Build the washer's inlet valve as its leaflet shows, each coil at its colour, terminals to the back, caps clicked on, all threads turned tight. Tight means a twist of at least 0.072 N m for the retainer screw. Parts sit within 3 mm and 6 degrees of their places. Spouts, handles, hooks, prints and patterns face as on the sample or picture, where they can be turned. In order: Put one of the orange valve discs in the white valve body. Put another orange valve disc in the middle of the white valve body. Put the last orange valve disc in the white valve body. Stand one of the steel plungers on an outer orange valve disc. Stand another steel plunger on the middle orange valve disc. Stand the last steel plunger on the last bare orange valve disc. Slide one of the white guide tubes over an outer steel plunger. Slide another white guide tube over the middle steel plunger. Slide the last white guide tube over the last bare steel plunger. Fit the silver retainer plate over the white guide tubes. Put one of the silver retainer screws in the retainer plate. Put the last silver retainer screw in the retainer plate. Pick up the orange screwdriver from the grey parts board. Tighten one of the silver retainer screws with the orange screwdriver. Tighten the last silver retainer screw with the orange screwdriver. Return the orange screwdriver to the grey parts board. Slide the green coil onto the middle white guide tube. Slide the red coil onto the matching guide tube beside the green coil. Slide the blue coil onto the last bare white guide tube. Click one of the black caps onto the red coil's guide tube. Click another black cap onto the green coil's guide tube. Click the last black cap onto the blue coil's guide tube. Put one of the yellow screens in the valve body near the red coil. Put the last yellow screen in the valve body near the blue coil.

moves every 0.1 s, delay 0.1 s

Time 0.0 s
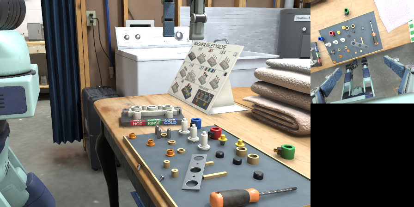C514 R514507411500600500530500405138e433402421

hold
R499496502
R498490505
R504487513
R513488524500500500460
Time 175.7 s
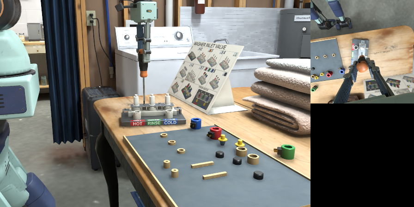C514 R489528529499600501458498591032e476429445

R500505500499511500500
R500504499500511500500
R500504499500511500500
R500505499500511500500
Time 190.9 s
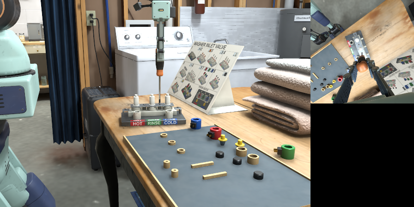C514 R504527530499600501516499599032e478432449

R499505499500547500500
R500505499500548501500
R500505499500547501500
R501505499500545501500
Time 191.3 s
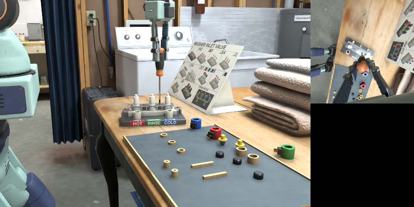C514 R503527529499600502576499565032e472428451

R501505500499537501500
R501505501499527501500
R500505499500515500500
hold
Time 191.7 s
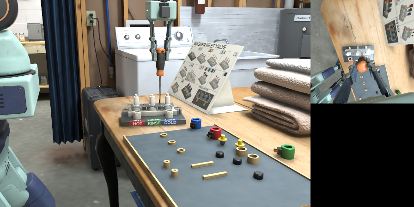C514 R504527530499600501596501530032e470427453

R500505499500501500500
hold
R500504500
R500499499500498500500
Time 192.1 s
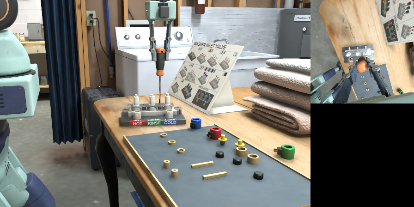C514 R504527530499600502596501529032e470427453

R500496499500494500500e506502494
R500494500500486500500e510506493
R501496501500474500500e510507494
R501499501500459500500
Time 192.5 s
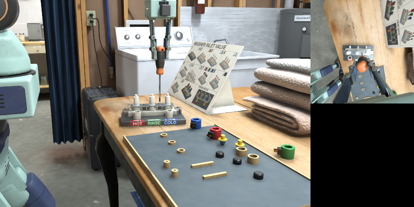C514 R504525530499600501587500550032e473428451

R500500501500447499500
R499500500500442499500
R499500501500442499500
R500501501500441500500
